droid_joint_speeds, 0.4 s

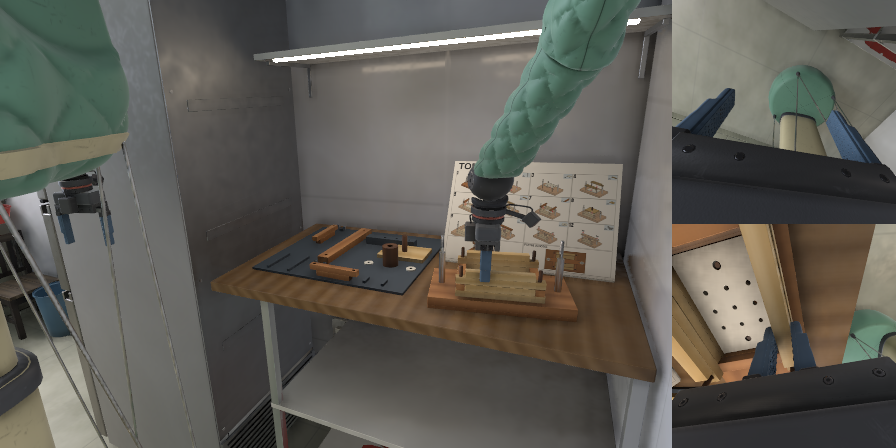R joints 22 86 -65 100 76 -48 110, 480 -698 882, 1 1 -100, -100 3 -1, 17. L joints 24 61 -70 139 41 -86 74, 366 228 965, 0 0 -100, 0 -100 0, 110. Torso joints 945. Base. Camera -425 -631 1265, 92 27 -28, 26 -96 -5

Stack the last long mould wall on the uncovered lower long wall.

[0.00, 0.00, 0.00, 0.00, 0.00, 0.00, 0.00, 0.72, 0.00, 0.00, 0.00, 0.00, 0.00, 0.00, 0.00, 0.00, 0.000, 0.000, 0.000, 0.000]
